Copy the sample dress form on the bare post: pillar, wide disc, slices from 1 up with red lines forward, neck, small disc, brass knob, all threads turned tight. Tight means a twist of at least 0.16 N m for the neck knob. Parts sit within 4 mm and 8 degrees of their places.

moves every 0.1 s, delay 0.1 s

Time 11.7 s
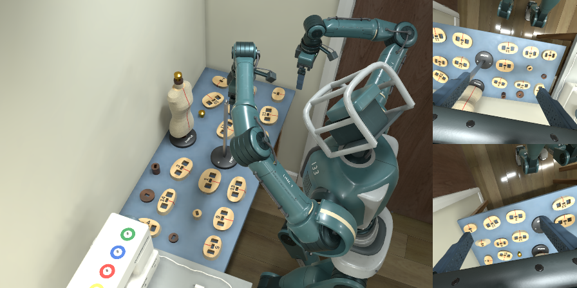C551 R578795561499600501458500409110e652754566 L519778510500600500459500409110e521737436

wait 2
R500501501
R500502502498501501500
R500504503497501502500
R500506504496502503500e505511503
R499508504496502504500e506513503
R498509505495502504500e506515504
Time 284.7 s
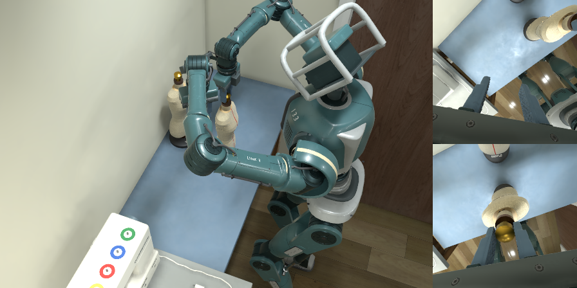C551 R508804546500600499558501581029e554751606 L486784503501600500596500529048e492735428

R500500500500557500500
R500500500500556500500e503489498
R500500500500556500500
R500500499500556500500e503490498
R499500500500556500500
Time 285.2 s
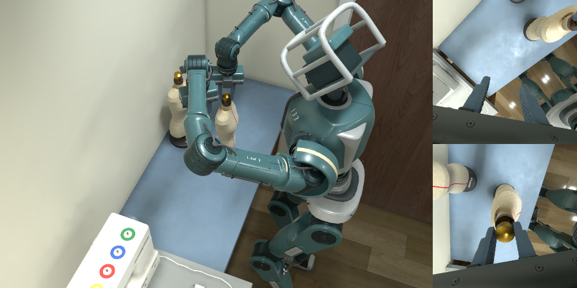C551 R509804546499600498600501494029e555747605 L486784503500600500596500529048e492735428

R499500500499556500500e503490497
R499500500499556500500
R499500500500556500500e503488496
R499500500500556500500
R499500500500556500500e503487495
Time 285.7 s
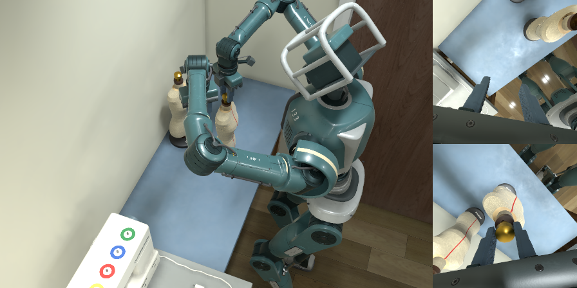C551 R509804545498600499549500413029e557742604 L486784503500600500596500529048e492735428

R498500501499556500500
R498500501499556500500e503487494
R498500501500556500500
R498500501500557500500
R498500502500556500500e504486493
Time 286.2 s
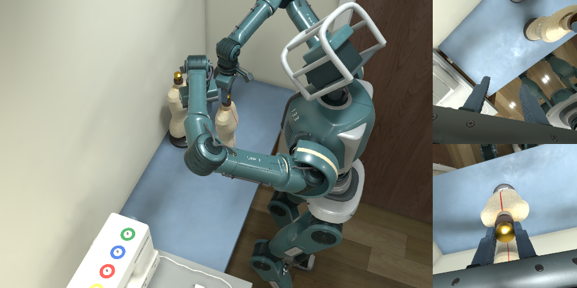C551 R509804545499600499453498412029e558735601 L486784503500600500596500529048e492735428

R499500502500556500500
R499500502500556500500
R499499502500556500500e504485490
R499499503500548500500
R499499503501537500500
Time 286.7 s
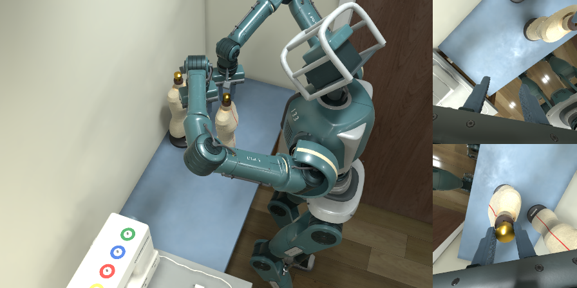C551 R509804545499600499400499492029e560728597 L486785503501600500596499529048e492735428

R499499503501522500500
R499499503501510500500
hold
hold
R500500501500500500500
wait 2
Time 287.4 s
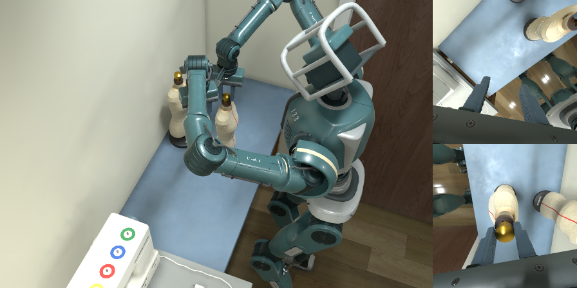C551 R508804545499600499402499519029e560725594 L486784503500600500596499529048e492735428

hold
R500500500500500500500
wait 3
R500500500500500500510
R500500500500500500509
hold
hold
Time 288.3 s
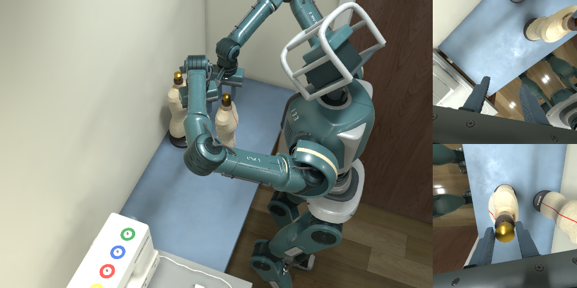C551 R508804545499600499402499520038e560725594 L486785503501600500596500529048e492735428

R500500500500499500500
R500500501501489500500
R500499502501478500500
R500500502500463500500
R500500501500451500500e498512509
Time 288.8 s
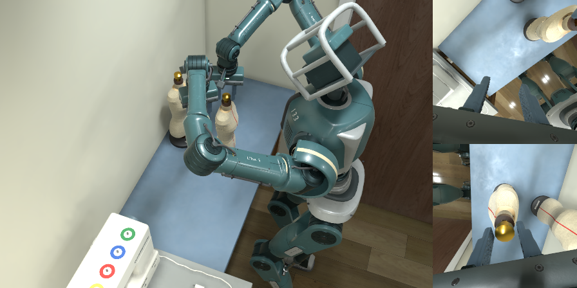C551 R509804545499600500400499499038e560727595 L486784503501600500596499529048e492735428

R500500500500444500500
R499500499500443500500
R499500500500442500500e496514508
R500500500500442500500
R501500500500443500500
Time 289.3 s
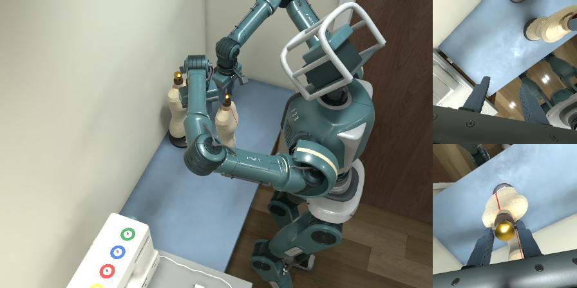C551 R508804546498600499448498415038e558734600 L486784503500600500596500529048e492735428

R500501500500443500500e497512505
R499500500500442500500
R500500499501442500500
R500500499500442500500e497511504
R500500500500442500500
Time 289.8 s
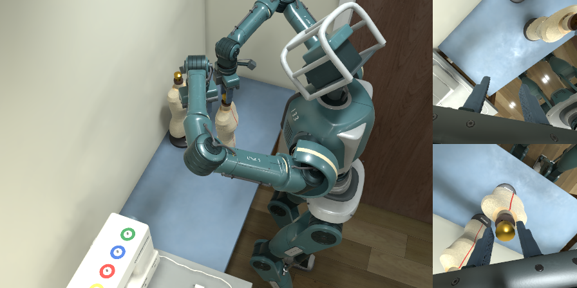C551 R508804545499600499546500411038e557741603 L486785503501600500596499529048e492735428

R500500500500443501500
R500501500500443500500e498509503
R500500500500442500500
R500500499500442500500
R500500500500442501500e498508502
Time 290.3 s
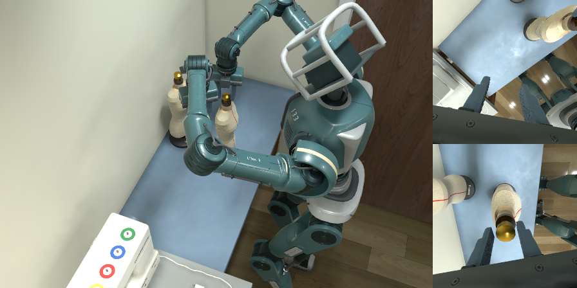C551 R508804546499600498600501494038e555746605 L486784503501600500596499529048e492735428

R500500500501442501500
R500500500501442500500
R501501500500443500500
R500500500500443500500e498508501
R500500500500443500500
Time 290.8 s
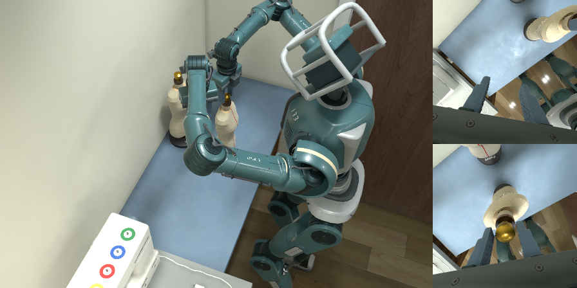C551 R508804546499600499556502583038e554752606 L486785503500600500596500529048e492735428

R500500499500451500500
R500500500500463500500e499502500
R500500501500479500500
R500500500500492500500
hold
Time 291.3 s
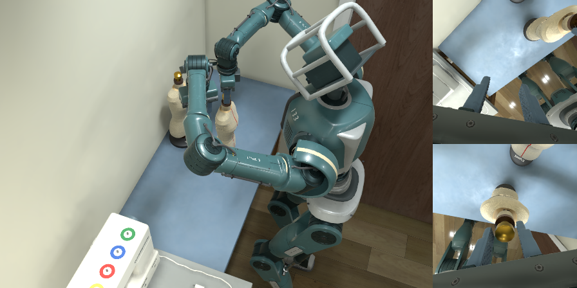C551 R508804546500600499493501600038e553754606 L486784503500600500596500529048e492735428

R500500500500500500487
hold
hold
hold
R500500500500501500500
R500500500500509500500
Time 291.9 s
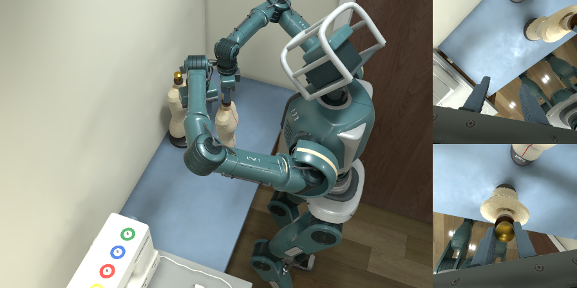C551 R508804546500600499493501600029e553754606 L486785503501600500596499529048e492735428

R500500500500521500500
R500500500500537500500
R500500500500549500500e502493499
R500500500500556500500
R500500500500557500500
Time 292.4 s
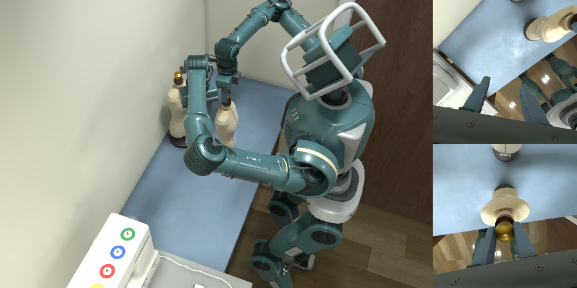C551 R508804546500600499540501592029e554752606 L486785503501600500596500529048e492735428

R500500500500558500500e502491498
R500500500500558500500
R500500500500558500500e503489498
R499500500500557500500
R499500500500557500500e503488497
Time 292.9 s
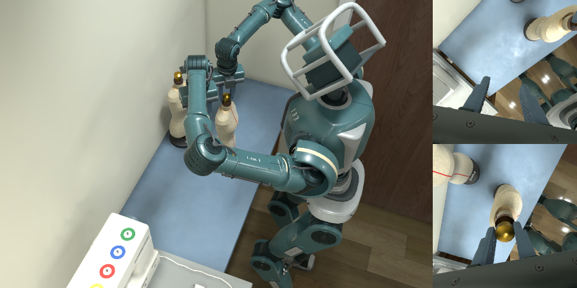C551 R509804546499600499599501512029e555748605 L486784503500600500596500529048e492735428

R499500500500558500500
R499500500500558500500
R499500500500558500500e503489497
R499500500500558500500
R499500500500557500500e504487496
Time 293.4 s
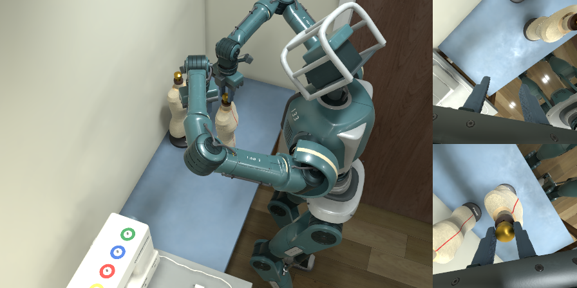C551 R509804545499600499562500421029e556742604 L486784503500600500596500529048e492735428

R499499501499545500500
R499499501500531500500
R499499501500522500500
R499499501500519501500
R499499501500519501500
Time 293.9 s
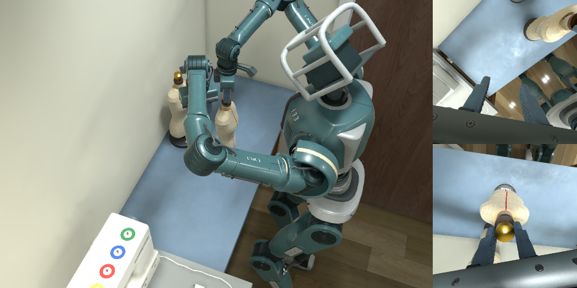C551 R509804545499600499494499400029e557738602 L486784503501600500596499529048e492735428

R499499501500520500500e502493497
R499499501500531500500
R499499501500546500500
R499499501500555500500e504486493
R499499502500558500500
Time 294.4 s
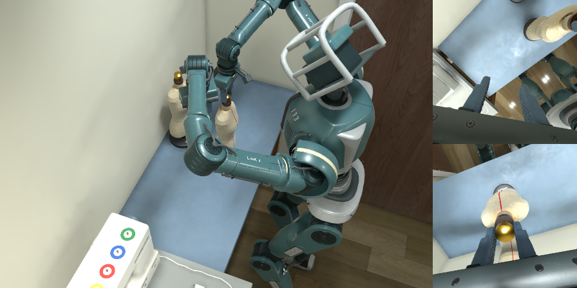C551 R509804545499600499446499416029e558735601 L486784503500600500596500529048e492735428

R499499502500558500500
R499499502500557500500e504484491
R500500500500484500500
hold
hold
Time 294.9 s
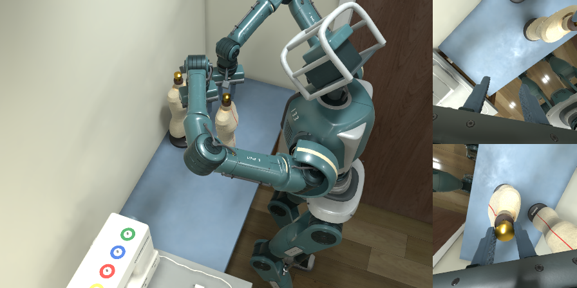C551 R508805545499600499404499473030e559730598 L486784503500600500596500529048e492735428

hold
hold
R500500500500502500492
R500500500500506500500
R500500500500512500500
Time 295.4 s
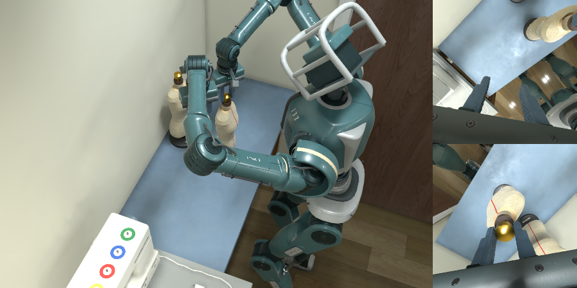C551 R509804545499600499412499452029e559732599 L486785503501600500596500529048e492735428

R500500500500517500500
R500500500500518500500
R500500500500518500500e502494495
R500500500500519500500
R500500501500519500500
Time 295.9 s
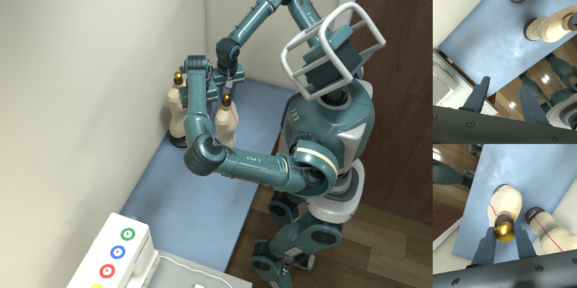C551 R509805545499600499403499477029e559730598 L486785503501600500596499529048e492735428

R500500501500516500500
R500500500500511500500
R500500500500506500500
R500500500500503500500
hold
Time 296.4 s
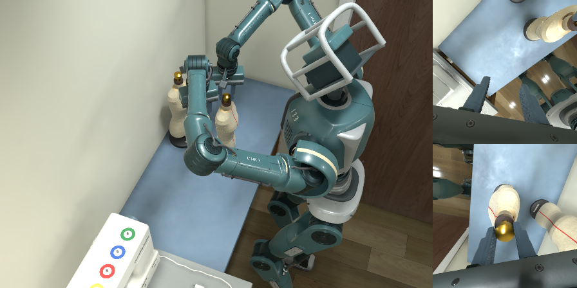C551 R509805545499600499400499496029e560729597 L486784503500600500596500529048e492735428

hold
R500500500500501500521
hold
hold
hold
hold
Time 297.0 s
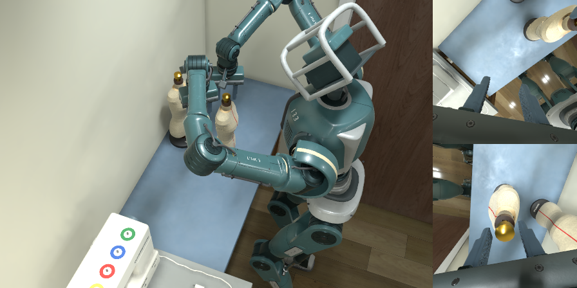C551 R509805545499600499400499497048e560728597 L486784503500600500596500529048e492735428

hold
R500498500
R500493500
R501485501
R502476503
R506473511e517492505
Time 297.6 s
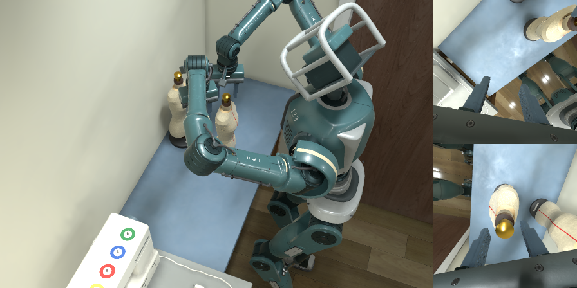C551 R509802545499600499400499497050e561728597 L486785503501600500596499529048e492735428

R512476523e526495513
R518480533
R521482539
R522482541500500499500
R522481541
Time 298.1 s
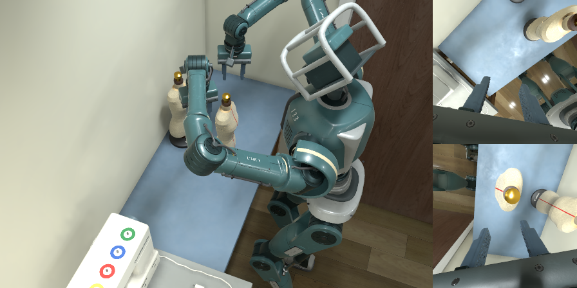C551 R516790558498600499400498497050e575727604 L486785503501600500596499529048e492735428

R521481539501500499500e534509515
R519483535
R514487527
R509491518501500499500
R505495509
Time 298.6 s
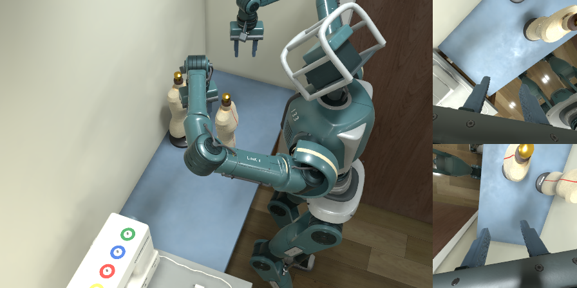C551 R526781576499600499400499497050e592733613 L486784503501600500596499529048e492735428

R502498503
hold
hold
hold
hold
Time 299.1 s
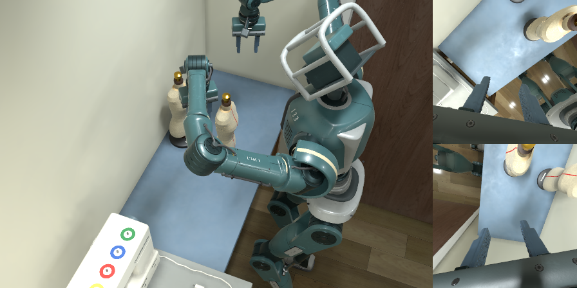C551 R527780579500600500400500497050e593734613 L486784503501600500596499529048e492735428

hold
hold
hold
hold
hold
